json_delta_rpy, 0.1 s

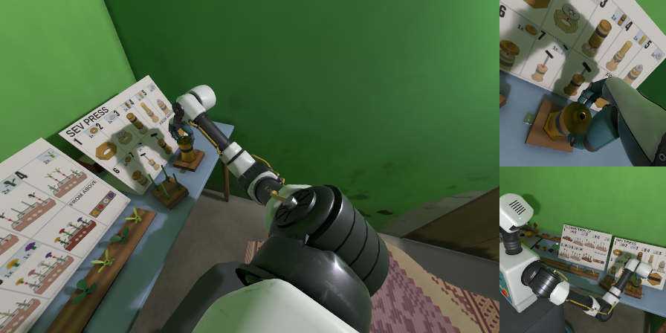R 586 -392 128, 0 1 -100, 99 16 0, 52, tips 15 11 124, 24 78 125, 6 78 125, -10 40 60, -21 40 55. Base. Head -56 47. Camera 76 -54 624, 33 -57 -75, -83 -56 7

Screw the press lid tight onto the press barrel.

{"arm": {"position": {"x": 0.4, "y": -0.1, "z": -0.1}, "rotation": {"roll": 0.1, "pitch": -0.2, "yaw": -11.8}, "grip": 0.39, "ring": {"ring_x": 0.1, "ring_y": 0.8, "ring_z": -1.5}, "little": {"little_x": -0.4, "little_y": 1.1, "little_z": -0.6}}}
